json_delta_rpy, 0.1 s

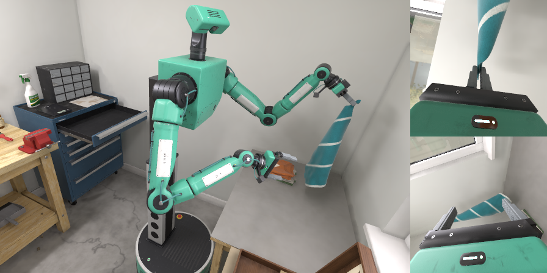R 561 -70 1206, 86 47 -22, -25 0 -97, 110. L 774 278 1466, 83 -1 -55, 1 100 0, 8. Base. Camera 496 -946 1740, -31 83 -47, 91 40 10

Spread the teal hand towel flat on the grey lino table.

{"left": {"grip": 0.05}}
